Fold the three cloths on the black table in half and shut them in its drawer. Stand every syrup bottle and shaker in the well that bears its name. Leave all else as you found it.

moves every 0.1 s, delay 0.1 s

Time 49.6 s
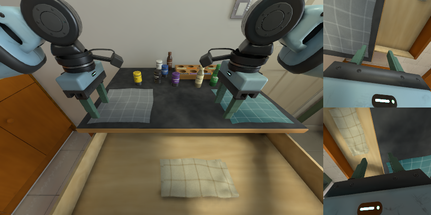C543 R545560311501600500501500600060e612524275 L450560312500600500499500400060e387524276 E500542

B498538499
B498537499
B498535500
B499533500
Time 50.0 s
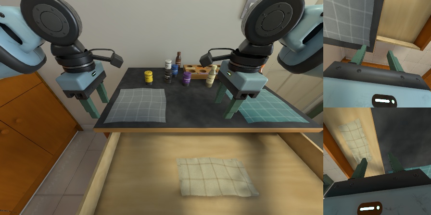C543 R545560311501600500501500600060e612524275 L450560312500600500499500400060e387524276 E500542

B499530500
B499528500
B499525500
B499521500
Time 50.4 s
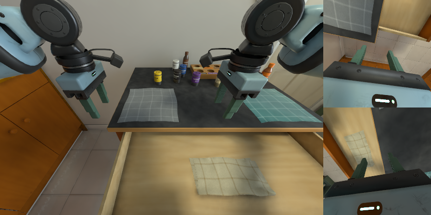C543 R545560311501600500501500600060e612524275 L450560312500600500499500400060e386524276 E500542

B499517500
B499512500
B499508500
hold
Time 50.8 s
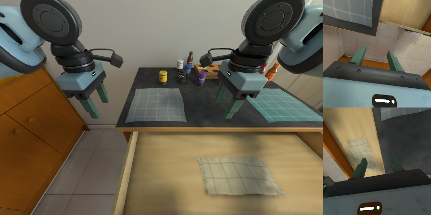C543 R545560311501600500501500600060e611524274 L450560312500600500499500400060e386524276 E500542

hold
hold
R497502505 L503502505
R493504511 L504505511
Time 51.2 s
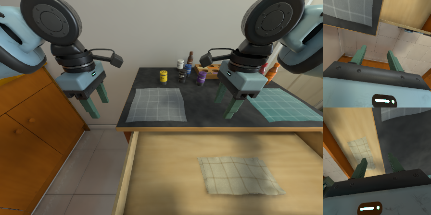C543 R545560311500600500501500600060e610524274 L450560312500600500499500400060e385524276 E500542

R488508519 L507508518
R485510524 L510509523500499500500
R483511526500499500500 L512510526
R483511527 L512511526
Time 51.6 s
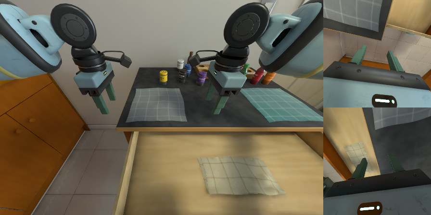C543 R540563320501600500501500600060e604525279 L454563320500600500500500400060e390526279 E500542

R483510527 L512511526
R483510527e477502512 L512511526e521502511
R483511527e476502511 L512510526501499500500e521500510
R484511527501499500500e474502511 L512510525
